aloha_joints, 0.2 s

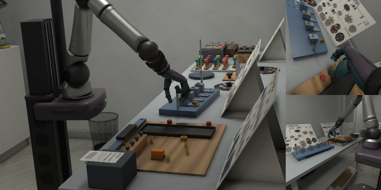R joints 32 20 8 108 45 39 -87, 508 -106 101, -1 -1 -100, 87 49 -1, 35, tips 15 22 124, 24 72 125, 6 72 125, -10 40 66, -21 39 59. Torso joints 577. Base. Camera 717 -1793 568, -19 95 -25, 98 18 -6
[0.564, 0.347, 0.136, 1.878, 0.782, 0.678, -1.520, 0.37, 0.015, 0.022, 0.124, 0.024, 0.072, 0.125, 0.006, 0.072, 0.125, -0.010, 0.040, 0.066, -0.021, 0.039, 0.059, 0.577, 0.000, 0.000, 0.000]

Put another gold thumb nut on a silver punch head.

[0.728, 0.382, 0.096, 1.829, 0.777, 0.845, -1.700, 0.36, 0.015, 0.022, 0.124, 0.024, 0.072, 0.125, 0.006, 0.072, 0.125, -0.010, 0.040, 0.065, -0.021, 0.040, 0.060, 0.577, 0.000, 0.000, 0.000]
